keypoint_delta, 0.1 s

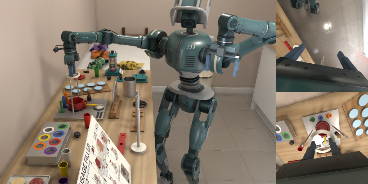R -365 590 1461, 0 100 1, 1 -1 100, 43. L 359 437 1121, 0 100 0, 81 0 -59, 110. Base. Camera 826, 0 43 90, 100 -1 0

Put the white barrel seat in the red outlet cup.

R500542501500500496501500505 L500500500 B500500500
